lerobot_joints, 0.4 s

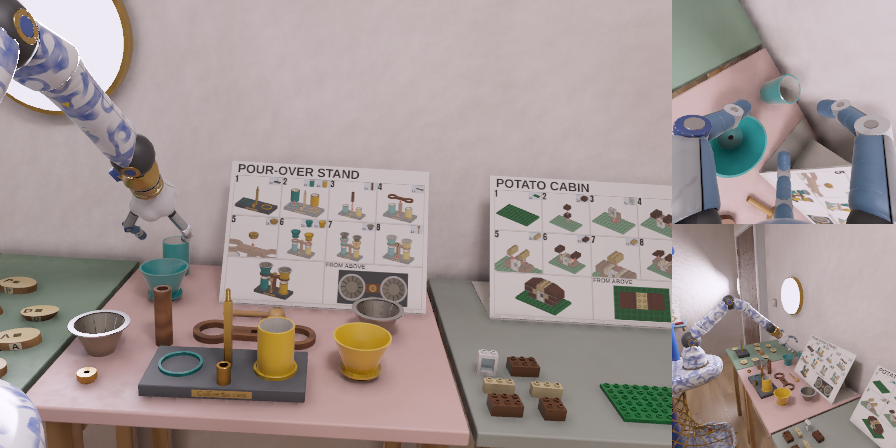R joints -4 45 -15 90 86 13 -24, 751 -63 146, 70 0 -71, 35 -87 35, 83, tips 0 -50 147, 43 25 146, -43 25 147. Torso joints 541. Base. Camera -418 -408 537, 95 0 -30, 1 -100 5
{"j1.pos": -3.6, "j2.pos": 44.5, "j3.pos": -15.4, "j4.pos": 89.9, "j5.pos": 86.3, "j6.pos": 13.0, "j7.pos": -23.5, "grip.pos": 59, "thumb_x.pos": 0.0, "thumb_y.pos": -49.7, "thumb_z.pos": 146.9, "index_x.pos": 43.1, "index_y.pos": 24.9, "index_z.pos": 146.4, "middle_x.pos": -43.0, "middle_y.pos": 24.6, "middle_z.pos": 146.6, "t1.pos": 541.1, "forward.pos": 0.0, "left.pos": 0.0, "turn_left.pos": 0.0}

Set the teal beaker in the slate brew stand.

{"j1.pos": -3.3, "j2.pos": 54.0, "j3.pos": -15.1, "j4.pos": 78.9, "j5.pos": 85.4, "j6.pos": 12.6, "j7.pos": -20.1, "grip.pos": 59, "thumb_x.pos": 0.0, "thumb_y.pos": -49.9, "thumb_z.pos": 146.9, "index_x.pos": 43.3, "index_y.pos": 25.1, "index_z.pos": 146.4, "middle_x.pos": -42.8, "middle_y.pos": 25.3, "middle_z.pos": 146.6, "t1.pos": 541.2, "forward.pos": 0.1, "left.pos": 0.2, "turn_left.pos": 0.0}
